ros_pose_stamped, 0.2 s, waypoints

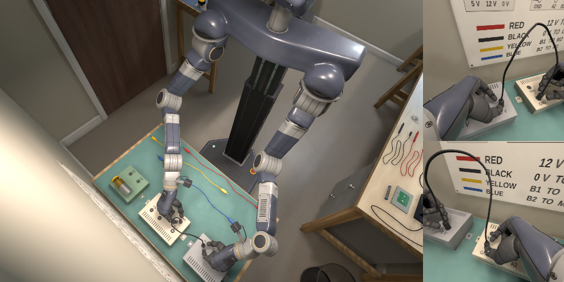R 595 22 873, 8 56 -82, 99 -10 3, 6, tips 19 31 124, 16 59 126, 6 45 63, -10 43 56, -22 42 50. L 621 183 891, -4 -57 -82, -99 11 -2, 7, tips 19 -31 124, 16 -59 126, 7 -45 63, -10 -43 56, -22 -42 51. Base. Camera 704 166 1819, -45 -22 -87, -56 83 8
right_pose: {position: {x: 0.5953, y: 0.0216, z: 0.8730}, orientation: {x: -0.707, y: -0.643, z: -0.228, w: 0.190}}
right_gripper: {position: 0.0065}
right_thumb: {thumb_x: 0.0186, thumb_y: 0.0306, thumb_z: 0.1242}
right_index: {index_x: 0.0163, index_y: 0.0593, index_z: 0.1258}
right_middle: {middle_x: 0.0064, middle_y: 0.0448, middle_z: 0.0632}
right_ring: {ring_x: -0.0099, ring_y: 0.0431, ring_z: 0.0557}
right_little: {little_x: -0.0217, little_y: 0.0419, little_z: 0.0505}
left_pose: {position: {x: 0.6207, y: 0.1834, z: 0.8905}, orientation: {x: 0.634, y: -0.713, z: 0.208, w: 0.216}}
left_gripper: {position: 0.0066}
left_thumb: {thumb_x: 0.0191, thumb_y: -0.0308, thumb_z: 0.1244}
left_index: {index_x: 0.0156, index_y: -0.0594, index_z: 0.1257}
left_middle: {middle_x: 0.0066, middle_y: -0.0454, middle_z: 0.0626}
left_ring: {ring_x: -0.0098, ring_y: -0.0427, ring_z: 0.0558}
left_little: {little_x: -0.0222, little_y: -0.0416, little_z: 0.0507}
base: {forward: 0.0000, left: 0.0000, turn_left: 0.000}

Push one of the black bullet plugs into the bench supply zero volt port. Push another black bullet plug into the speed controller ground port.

right_pose: {position: {x: 0.5876, y: 0.0115, z: 0.8966}, orientation: {x: -0.720, y: -0.657, z: -0.174, w: 0.140}}
right_gripper: {position: 0.0201}
right_thumb: {thumb_x: 0.0160, thumb_y: 0.0218, thumb_z: 0.1242}
right_index: {index_x: 0.0152, index_y: 0.0718, index_z: 0.1252}
right_middle: {middle_x: 0.0064, middle_y: 0.0428, middle_z: 0.0689}
right_ring: {ring_x: -0.0099, ring_y: 0.0414, ring_z: 0.0613}
right_little: {little_x: -0.0212, little_y: 0.0403, little_z: 0.0551}
left_pose: {position: {x: 0.6145, y: 0.1898, z: 0.9078}, orientation: {x: 0.646, y: -0.729, z: 0.159, w: 0.159}}
left_gripper: {position: 0.0217}
left_thumb: {thumb_x: 0.0170, thumb_y: -0.0222, thumb_z: 0.1244}
left_index: {index_x: 0.0149, index_y: -0.0717, index_z: 0.1257}
left_middle: {middle_x: 0.0066, middle_y: -0.0443, middle_z: 0.0678}
left_ring: {ring_x: -0.0098, ring_y: -0.0406, ring_z: 0.0604}
left_little: {little_x: -0.0217, little_y: -0.0395, little_z: 0.0543}
base: {forward: 0.0000, left: -0.0001, turn_left: 0.000}
